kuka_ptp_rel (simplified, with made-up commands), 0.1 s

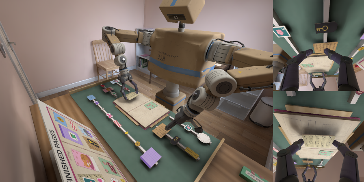R joints 102 32 -111 116 -48 5 -8, 342 -100 60, -2 42 -91, -100 -4 0, 81, tips 0 -50 146, 0 48 147. L joints 102 54 -109 108 -57 17 -36, 381 244 66, 0 -43 -90, 100 -5 2, 31, tips 0 24 145, 0 -24 146. Torso joints 451. Base. Camera 798 448 524, -58 -63 -52, -74 67 2

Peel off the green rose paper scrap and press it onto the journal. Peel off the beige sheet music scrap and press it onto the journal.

R: PTP_REL {A1 -0.58, A2 -4.51, A3 0.88, A4 -4.09, A5 -0.30, A6 0.75, A7 0.53}
R: GRIP(66.5)
L: PTP_REL {A1 0.28, A2 1.45, A3 -0.56, A4 -2.60, A5 -0.90, A6 1.77, A7 -3.58}
L: GRIP(32.9)
